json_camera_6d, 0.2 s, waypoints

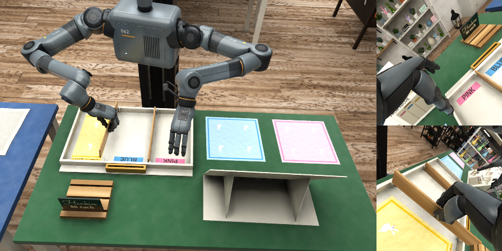R -332 -2 1254, -5 68 74, 100 -3 9, 2, tips 17 36 123, 24 54 125, 6 53 123, -13 50 121. L -39 50 1101, -3 67 74, 21 -72 66, 96, tips 17 13 122, 29 -106 123, 6 -107 125, -18 -107 121. Base. Camera 1825, 4 -67 -74
{"right": {"position": [-0.332, -0.002, 1.254], "rotation": [-0.081, -0.737, 0.671, 0.996, -0.027, 0.091], "gripper": 0.002, "thumb": [0.017, 0.036, 0.123], "index": [0.024, 0.054, 0.125], "middle": [0.006, 0.053, 0.123], "ring": [-0.013, 0.050, 0.121]}, "left": {"position": [-0.039, 0.050, 1.101], "rotation": [-0.977, -0.180, 0.115, 0.211, -0.723, 0.658], "gripper": 0.096, "thumb": [0.017, 0.013, 0.122], "index": [0.029, -0.106, 0.123], "middle": [0.006, -0.107, 0.125], "ring": [-0.018, -0.107, 0.121]}, "base": [0.000, 0.000, 0.000]}

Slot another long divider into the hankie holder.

{"right": {"position": [-0.330, -0.001, 1.255], "rotation": [-0.089, -0.741, 0.666, 0.996, -0.065, 0.061], "gripper": 0.000, "thumb": [0.018, 0.048, 0.119], "index": [0.024, 0.048, 0.122], "middle": [0.006, 0.052, 0.123], "ring": [-0.013, 0.048, 0.120]}, "left": {"position": [-0.039, 0.050, 1.101], "rotation": [-0.975, -0.186, 0.122, 0.219, -0.717, 0.661], "gripper": 0.096, "thumb": [0.017, 0.013, 0.122], "index": [0.029, -0.106, 0.123], "middle": [0.006, -0.107, 0.125], "ring": [-0.018, -0.107, 0.121]}, "base": [0.000, 0.000, 0.001]}
